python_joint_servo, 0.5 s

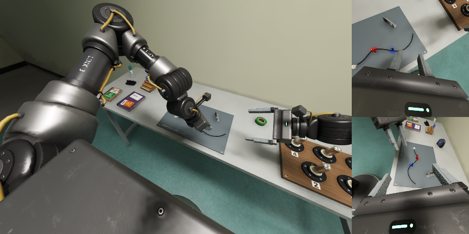R joints 64 44 -54 109 -58 14 -139, 519 -101 215, 7 87 -50, 91 15 38, 110. L joints 110 24 -117 134 -44 -35 -32, 479 62 167, 48 -43 -76, -67 -74 0, 40. Torso joints 707. Camera 118 36 599, 58 30 -76, 46 -89 0
right.servo_j([1.116, 0.769, -0.934, 1.902, -1.008, 0.252, -2.423])
right.gripper.move(0.110)
left.servo_j([1.920, 0.412, -2.050, 2.332, -0.760, -0.605, -0.566])
left.gripper.move(0.040)
torso.move(0.707)

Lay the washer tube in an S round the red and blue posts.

right.servo_j([1.116, 0.769, -0.934, 1.902, -1.008, 0.251, -2.422])
left.servo_j([1.938, 0.415, -2.048, 2.346, -0.771, -0.595, -0.544])
